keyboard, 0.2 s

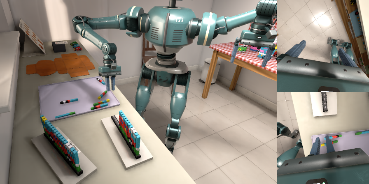R -128 501 866, 3 96 -26, -82 -12 -55, 19. L 472 266 729, 0 100 0, -95 0 30, 110. Base. Camera 628, 2 51 86, 100 -4 0

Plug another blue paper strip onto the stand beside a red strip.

R> a13 f4 w46 i9 q1 j6
